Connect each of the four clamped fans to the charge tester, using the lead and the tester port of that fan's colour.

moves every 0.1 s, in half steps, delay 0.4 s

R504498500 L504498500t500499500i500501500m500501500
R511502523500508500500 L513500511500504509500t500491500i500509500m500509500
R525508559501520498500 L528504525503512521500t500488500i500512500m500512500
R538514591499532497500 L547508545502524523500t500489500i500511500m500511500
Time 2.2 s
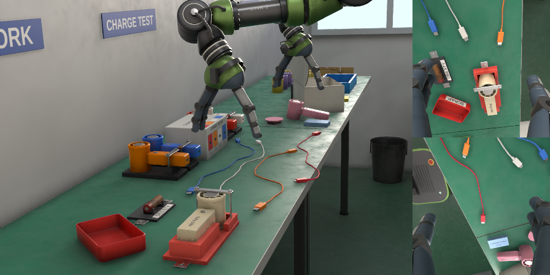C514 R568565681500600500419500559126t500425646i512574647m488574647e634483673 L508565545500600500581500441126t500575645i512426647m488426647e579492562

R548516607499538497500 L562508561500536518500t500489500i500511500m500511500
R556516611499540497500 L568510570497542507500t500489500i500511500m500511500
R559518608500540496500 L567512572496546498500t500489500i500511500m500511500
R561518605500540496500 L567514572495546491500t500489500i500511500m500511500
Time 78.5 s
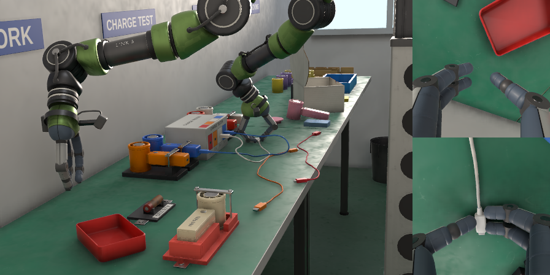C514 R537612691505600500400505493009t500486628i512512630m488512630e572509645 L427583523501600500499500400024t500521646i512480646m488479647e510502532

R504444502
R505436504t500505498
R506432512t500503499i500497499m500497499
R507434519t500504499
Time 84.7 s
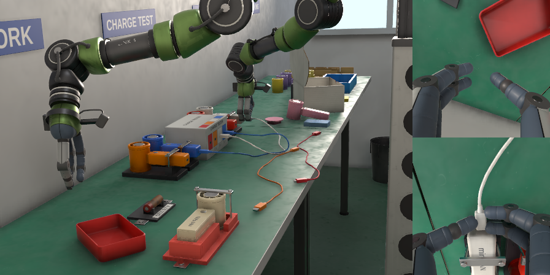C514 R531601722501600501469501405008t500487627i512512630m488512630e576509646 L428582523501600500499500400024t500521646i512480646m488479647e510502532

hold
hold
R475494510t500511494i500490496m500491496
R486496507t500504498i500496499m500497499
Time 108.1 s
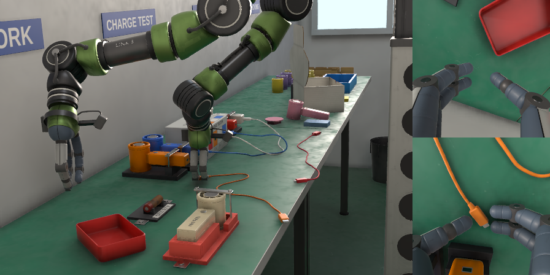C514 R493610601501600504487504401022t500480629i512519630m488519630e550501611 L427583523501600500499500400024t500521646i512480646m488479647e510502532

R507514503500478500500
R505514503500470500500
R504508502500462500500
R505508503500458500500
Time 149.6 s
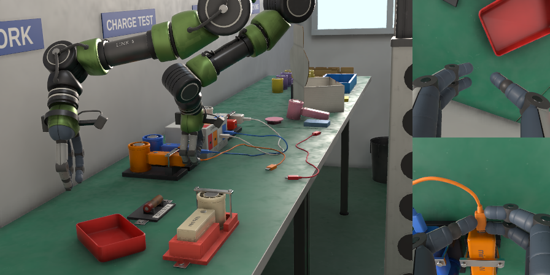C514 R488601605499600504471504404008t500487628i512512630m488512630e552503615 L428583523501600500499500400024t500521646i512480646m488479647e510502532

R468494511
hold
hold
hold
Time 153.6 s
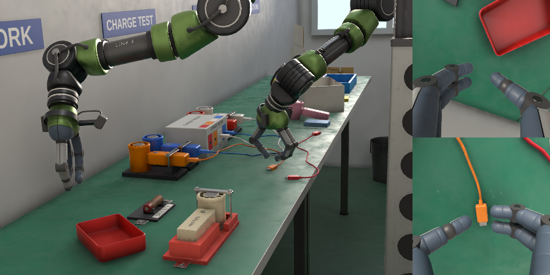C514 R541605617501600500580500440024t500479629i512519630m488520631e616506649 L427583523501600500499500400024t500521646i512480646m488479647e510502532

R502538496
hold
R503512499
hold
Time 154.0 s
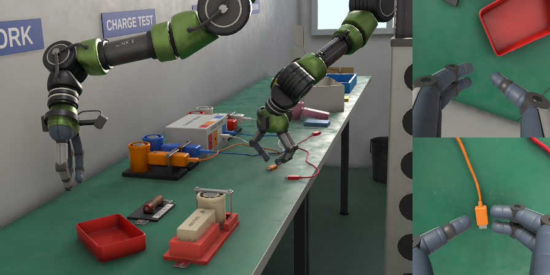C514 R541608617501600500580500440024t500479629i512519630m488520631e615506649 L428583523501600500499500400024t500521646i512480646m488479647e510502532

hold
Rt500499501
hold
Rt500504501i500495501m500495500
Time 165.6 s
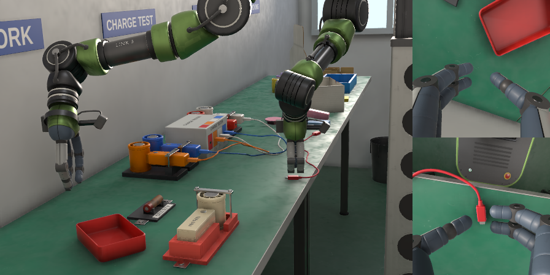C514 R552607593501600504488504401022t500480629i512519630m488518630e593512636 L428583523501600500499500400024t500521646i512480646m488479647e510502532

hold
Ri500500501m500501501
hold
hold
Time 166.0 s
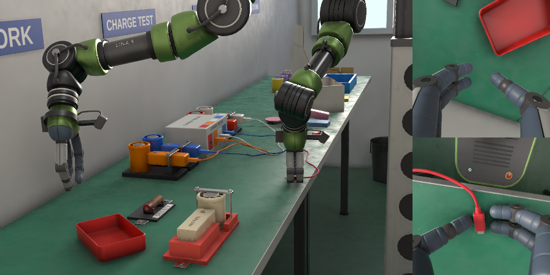C514 R551612593501600505487505401022t500480629i512519630m488518630e591512633 L427583523501600500499500400024t500521646i512480646m488479647e510502532

Rt500505501i500496501m500496501
Rt500505500
R504506502t500505500i500495500m500495500
Rt500505500i500495500m500495500
R503504504t500505500i500495500m500495500
Rt500500501i500495500m500500501
Rt500501499i500499499m500499499
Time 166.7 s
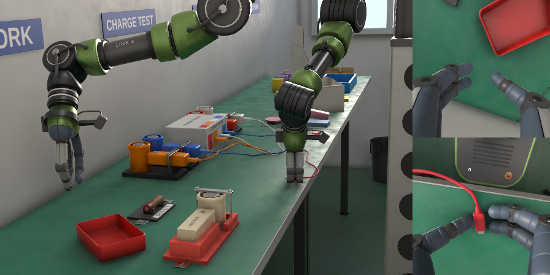C514 R551612593501600505487505401017t500483629i512517631m488516631e591512633 L428583523501600500499500400024t500521646i512480646m488479647e510502532

Rt500504497i500498498m500497498
Rt500507496i500496497m500495497
R504504502
R504504502
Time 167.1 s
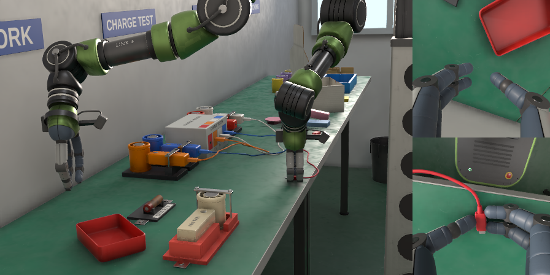C514 R551612593501600505487505401011t500485630i512513631m488513631e591512633 L428583523501600500499500400024t500521646i512480646m488479647e510502532

hold
hold
R504504502
hold
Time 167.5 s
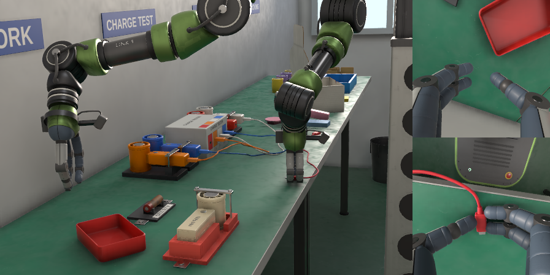C514 R551612593501600505487505401009t500486628i512512629m488512629e591512633 L427583523501600500499500400024t500521646i512480646m488479647e510502532

hold
R502482501497500501500
R503462504
R502432505496500503500
R497410512
R481404535496500503500
R463408562495502502500
R448418586497504501500
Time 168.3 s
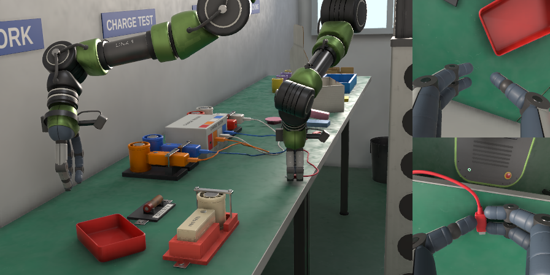C514 R551610593501600504487504401009t500486628i512512630m488512630e592512634 L427583523501600500499500400024t500521646i512480646m488479647e510502532

R441428600500504500500
R442438612503504499500
R447448619504504500500
R459458627504506500500
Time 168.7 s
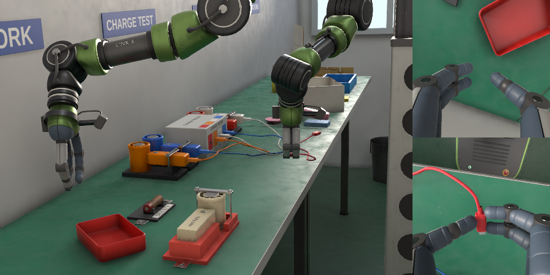C514 R549596597499600502487501401009t500486628i512512630m488512630e598511641 L428583523501600500499500400024t500521646i512480646m488479647e510502532

R470470632504508502500
R483480638502508501500
R494488641502508501500
R502494643502510501500
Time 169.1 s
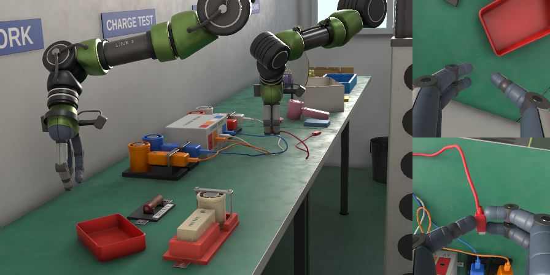C514 R539585614500600501485501401009t500486628i512512630m488512630e607510642 L427583523501600500499500400024t500521646i512480646m488479647e510502532

R507500643502510501500
R507506643502510501500
R508514641502510501500
R506524640502510501500
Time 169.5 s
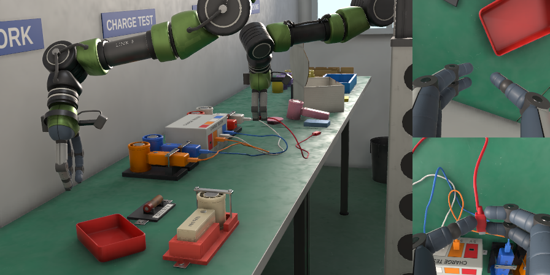C514 R535581636500600501481501402009t500486628i512512630m488512630e614508636 L428583523501600500499500400024t500521646i512480646m488479647e510502532

R505536638502510501500
R504548635502508501500
R502556630502506501500
R499560622502506501500
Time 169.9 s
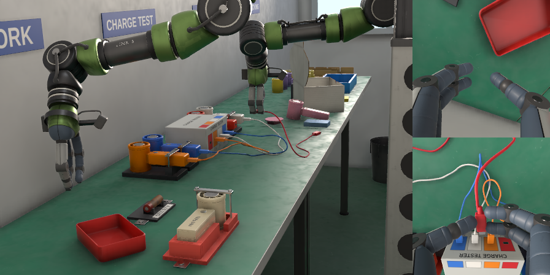C514 R535582658500600500475500403009t500486628i512512630m488512630e614508626 L428583523501600500499500400024t500521646i512480646m488479647e510502532

R494560610502506501500
R485556591
R478550574502504501500
R473540551
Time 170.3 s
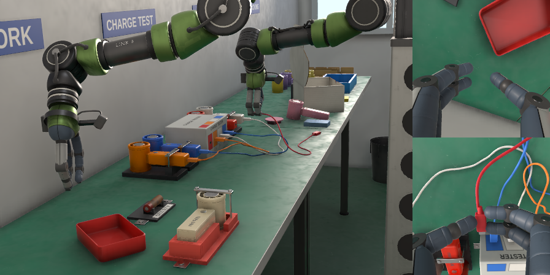C514 R535588680500600500470500405009t500486628i512512630m488512630e603510623 L427583523501600500499500400024t500521646i512480646m488479647e510502532

R473530534
R481518517
hold
hold
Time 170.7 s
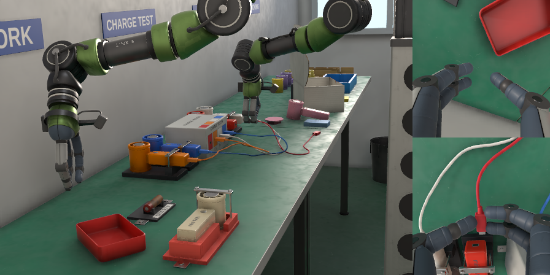C514 R533598696500600500468500405009t500486628i512512630m488512630e591512629 L427583523501600500499500400024t500521646i512480646m488479647e510502532

hold
hold
R497496501
R493494501
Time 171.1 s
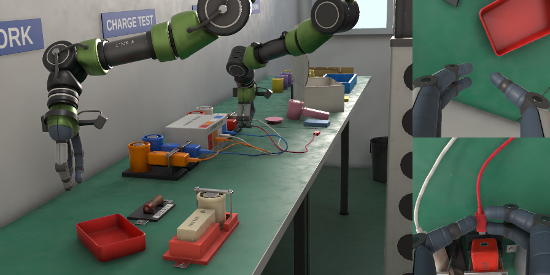C514 R530602700500600500467500406009t500486628i512512630m488512630e586512634 L427583523501600500499500400024t500521646i512480646m488479647e510502532

R488492503
R485492504500498500500
R485494504
R488498503
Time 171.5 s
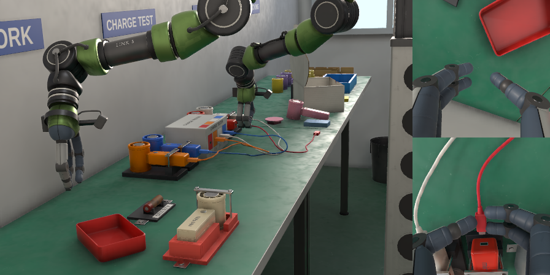C514 R529602701500600501467501406009t500486628i512512630m488512630e586512634 L428583523501600500499500400024t500521646i512480646m488479647e510502532

R490498502
R491498505
R489498504
R488498506
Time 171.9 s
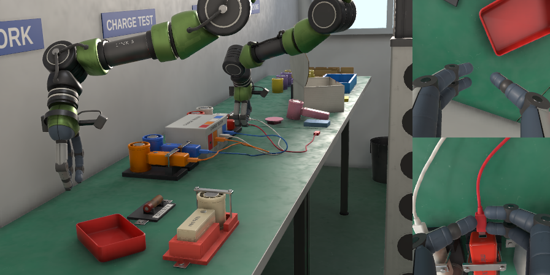C514 R526601701500600501468501405009t500486628i512512630m488512630e584512635 L427583523501600500499500400024t500521646i512480646m488479647e510502532

hold
R491496505
hold
hold
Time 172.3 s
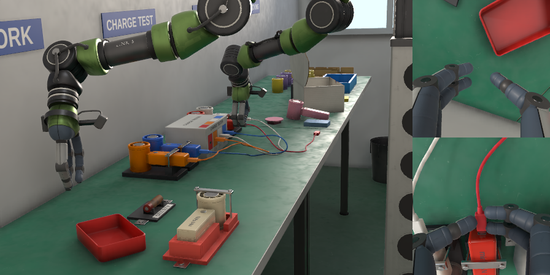C514 R525601702500600501468501405009t500486628i512512630m488512630e583511636 L428583523501600500499500400024t500521646i512480646m488479647e510502532

R494498504
hold
R491498505t500509495i500492496m500491495
R487498505t500513492i500489494m500488493
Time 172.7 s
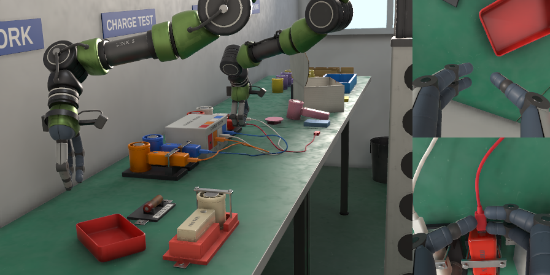C514 R525601702500600501468501405009t500486628i512512629m488513630e582511636 L428583523501600500499500400024t500521646i512480646m488479647e510502532

R481498507
R478496509t500513492i500488494m500488493
R475496510
R472494511t500514491i500489495m500489494
R467494513
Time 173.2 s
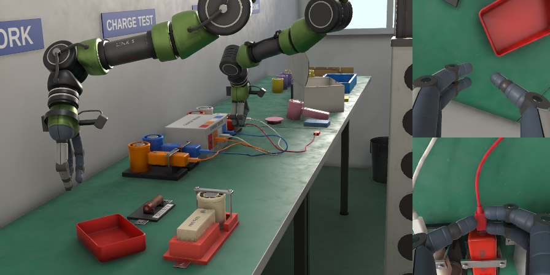C514 R525601702500600500468500405008t500487627i512512629m488512630e582511637 L428583523501600500499500400024t500521646i512480646m488479647e510502532

R464494514
R464494516
hold
hold
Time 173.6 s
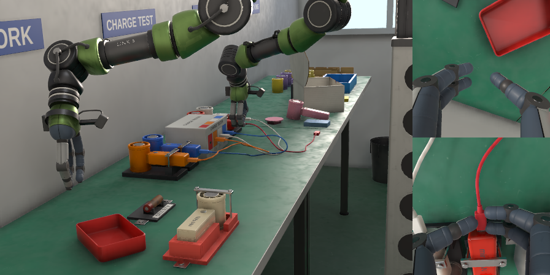C514 R524601702501600500467500405008t500487627i512512629m488512630e581511637 L428582523501600500499500400024t500521646i512480646m488479647e509502532

hold
R467494513501502503500
hold
R464492514502504501500
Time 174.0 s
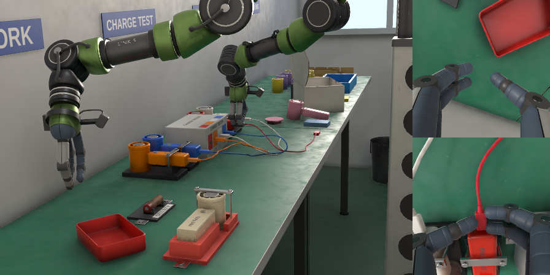C514 R524601702501600500468500405008t500487627i512512629m488512630e580511638 L428582523501600500499500400024t500521646i512480646m488479647e510502532

hold
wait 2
R472494511503500504500t500510494i500491496m500491496
R481496507t500504498i500497499m500497499
R492496503t500499500i500501500m500501500
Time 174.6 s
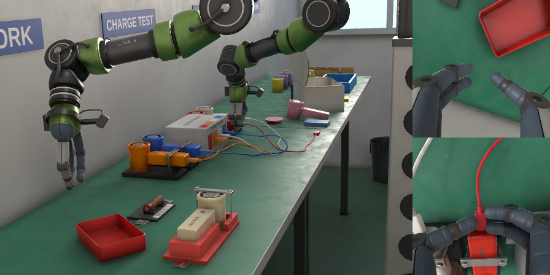C514 R524601702501600500467500406008t500487627i512512629m488512630e579511638 L428582523501600500499500400024t500521646i512480646m488479647e510502532

R500498500502500501500t500498500i500502500m500502500
R502498501t500497500i500503500m500504500
R503498499500500500500t500497500i500504500m500505500
R503494499t500495501i500505501m500508501
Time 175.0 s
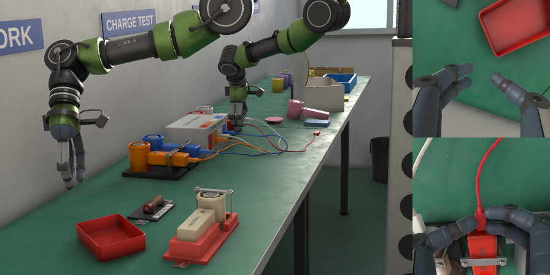C514 R524601702500600500468500405009t500486628i512513630m488512630e580511638 L428582523501600500499500400024t500521646i512480646m488479647e509502532

R506490496m500509501
R519478493t500497501m500510501
R533468491500502500500m500508501
R548466492500508500500t500499501i500501500m500502501
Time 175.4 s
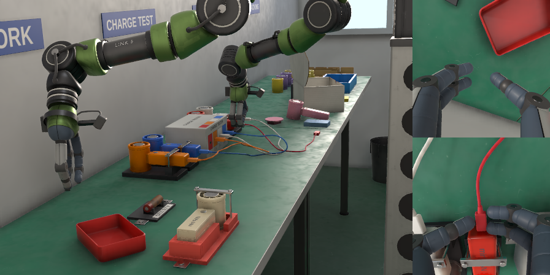C514 R524601702500600501468501405015t500483628i512516630m488513629e581511637 L427583523501600500499500400024t500521646i512480646m488479647e509502532

R558470495500518500500m500498500
R563478497500530500500m500497500
R568484502500542500500m500497500
R567490503500548500500
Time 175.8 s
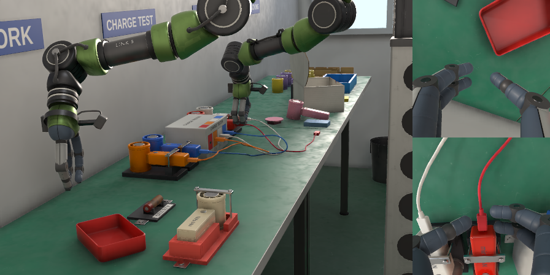C514 R527598701500600501467501406025t500479629i512519631m488523630e584512635 L427583523501600500499500400024t500521646i512480646m488479647e510502532

R569494504498550499500
R569496504498550499500
R571498505501552498500
R572498503501552498500
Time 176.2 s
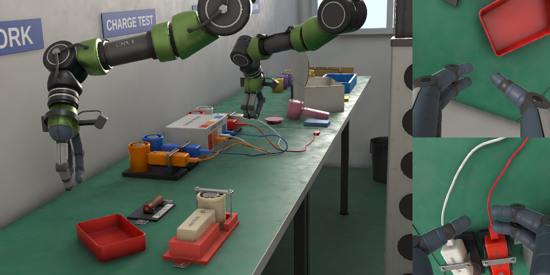C514 R537594701500600501452500413025t500479629i512520631m488521631e590512631 L428583523501600500499500400024t500521646i512480646m488479647e510502532

R571498505501552498500
R569500504500550500500
R568500506500550500500
R569500504500550500500
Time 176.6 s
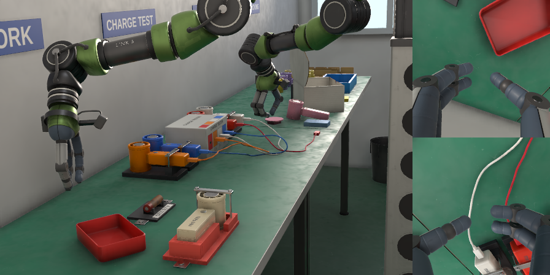C514 R548594702500600500429500430024t500479629i512520631m488520631e591512629 L427583523501600500499500400024t500521646i512480646m488479647e510502532

R568500506500552500500
R569500504500552500500
R569500504498552499500
R569502504498550499500
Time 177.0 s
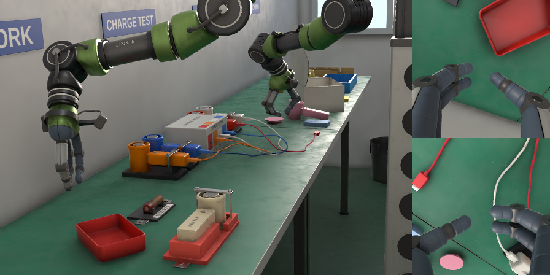C514 R559594703500600501412500453024t500479629i512520631m488520631e592512627 L428583523501600500499500400024t500521646i512480646m488479647e510502532

R568506506500550500500
R566512505501550498500
R564520504501552498500
R558532503501552498500
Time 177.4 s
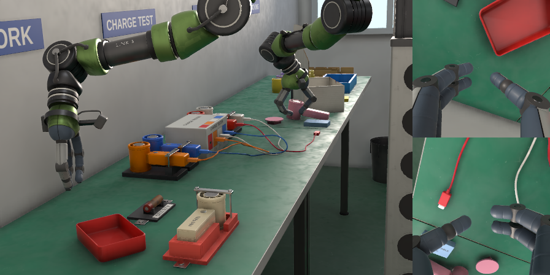C514 R570594704499600500402499481024t500479629i512520631m488520631e591512627 L428583523501600500499500400024t500521646i512480646m488479647e510502532

R550542502500550500500
R535546501500546500500
R521546501500538500500
R509534500498526499500
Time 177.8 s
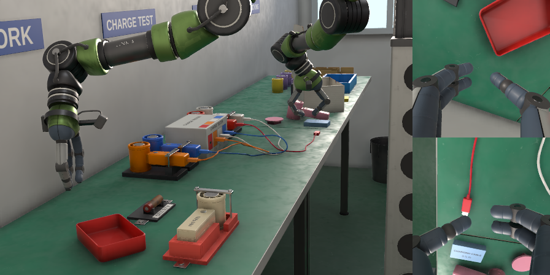C514 R581596705500600500400500510024t500479629i512520631m488520631e590512629 L428583523501600500499500400024t500521646i512480646m488479647e510502532

R504518500
hold
hold
hold
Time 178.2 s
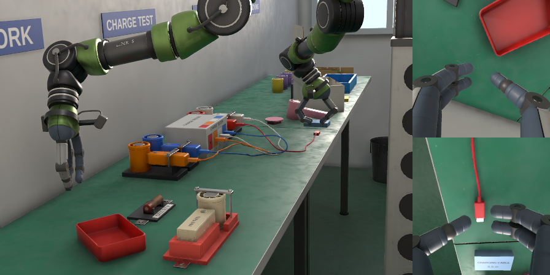C514 R586603705500600500406500534024t500479629i512520631m488520631e589512634 L428583523501600500499500400024t500521646i512480646m488479647e510502532

R501516498502500501500
R503532499
R503542499
R503538499
R500526500
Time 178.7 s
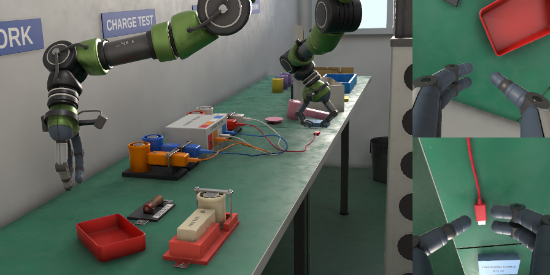C514 R586605705500600500407500538024t500479629i512520631m488520631e588512636 L428583523501600500499500400024t500521646i512480646m488479647e510502532

R500512500
hold
hold
hold
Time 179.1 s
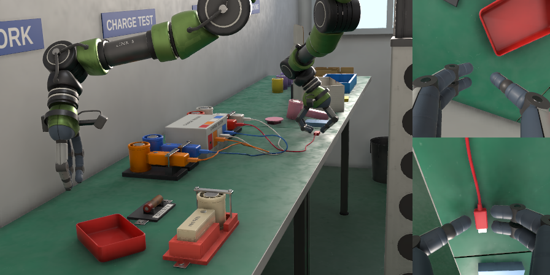C514 R586611705500600500407500538024t500479629i512520631m488520631e588511639 L428583523501600500499500400024t500521646i512480646m488479647e510502532

Rt500504501i500496500m500496500
Ri500495500m500495500
Rt500504501i500495500m500495500
Rt500505500i500495500m500495500
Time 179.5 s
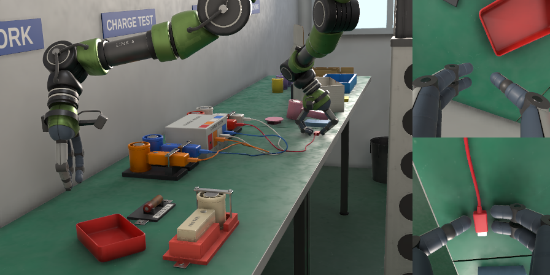C514 R586612705500600500407500538024t500479629i512520631m488520631e587511640 L428583523501600500499500400024t500521646i512480646m488479647e510502532

Rt500505500i500495500m500495500
Rt500500501i500499500m500499500
Rt500503498i500498498m500497498
Rt500507495i500495496m500495496
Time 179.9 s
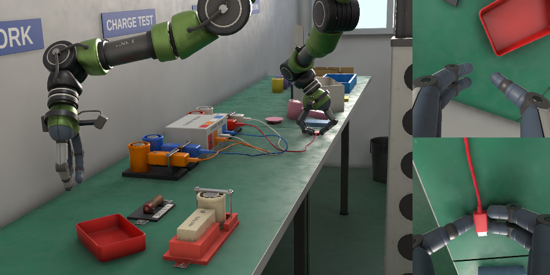C514 R587612705500600500407500538016t500482629i512515631m488515631e587511640 L428583523501600500499500400024t500521646i512480646m488479647e510502532

Rt500510494i500493496m500493496
hold
R501502498
hold
hold
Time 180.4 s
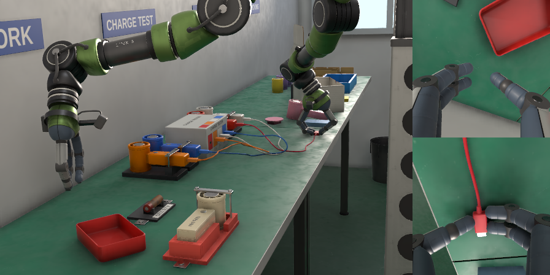C514 R586612705500600500407500538013t500484628i512513630m488513630e587511640 L427583523501600500499500400024t500521646i512480646m488479647e510502532

R501480498
R501460498
R499430497500496500500
R491410491500490500500
R467408471500476500500
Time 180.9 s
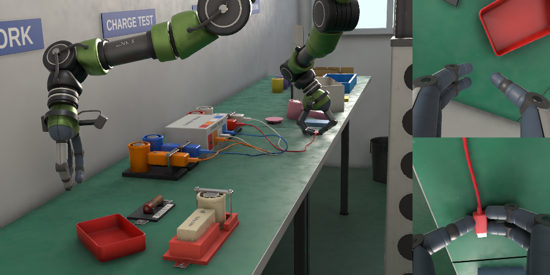C514 R586612705500600500407500538012t500484628i512513630m488513630e587511640 L428583523501600500499500400024t500521646i512480646m488479647e510502532

R439418451502462501500
R417434433502454501500
R403448425502450501500
R398458422501448503500
